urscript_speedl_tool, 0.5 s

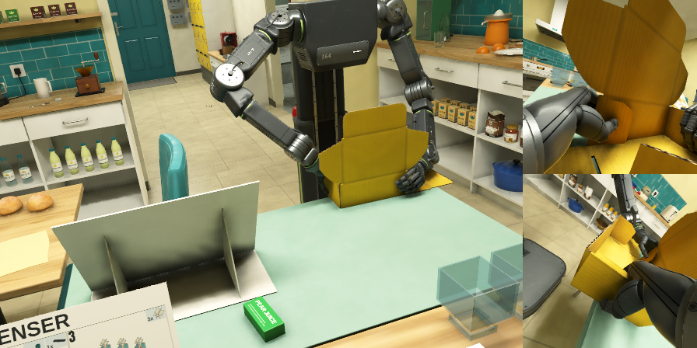R 155 614 1258, -1 100 7, 99 0 16, 9, tips 12 29 103, 17 50 105, 3 51 103, -11 59 101, -23 54 92. L 357 593 1222, -86 37 -36, -19 41 89, 0, tips 15 -38 100, 17 -53 105, 4 -48 103, -10 -46 101, -24 -50 92. Base. Camera 636, -4 39 92, 99 11 0

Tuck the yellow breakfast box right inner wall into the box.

speedl(in_tool([0.001, 0.000, 0.011, 0.01, 0.04, 0.00]), a=5) # right
rq_move(255) # right
set_thumb([0.002, 0.002, -0.001]) # right
set_index([0.000, 0.000, 0.000]) # right
set_middle([0.000, -0.002, 0.000]) # right
set_ring([0.000, -0.011, 0.000]) # right
set_little([0.000, 0.000, 0.000]) # right
speedl(in_tool([0.000, 0.000, 0.000, 0.00, 0.00, 0.00]), a=5) # left
rq_move(255) # left
set_thumb([-0.002, -0.002, -0.002]) # left
set_index([0.000, -0.001, 0.003]) # left
set_middle([0.000, 0.000, 0.000]) # left
set_ring([0.000, 0.000, 0.000]) # left
set_little([0.000, 0.000, 0.000]) # left
set_base([0.000, 0.000, 0.000])
